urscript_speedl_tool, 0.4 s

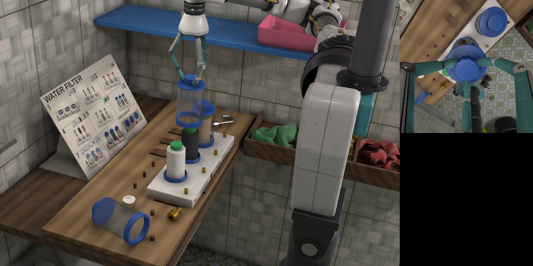R 2 589 1350, 0 100 1, 99 0 -15, 37, tips 0 -25 198, 22 14 199, -20 12 198. Base. Camera 1702, 2 50 87, 100 -5 0

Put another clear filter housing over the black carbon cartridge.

speedl(in_tool([0.000, 0.000, 0.005, 0.00, 0.00, -0.01]), a=5)
rq_move(223)
set_thumb([0.000, 0.000, 0.000])
set_index([0.000, 0.000, 0.000])
set_middle([0.000, 0.000, 0.000])
set_base([0.000, 0.000, 0.000])
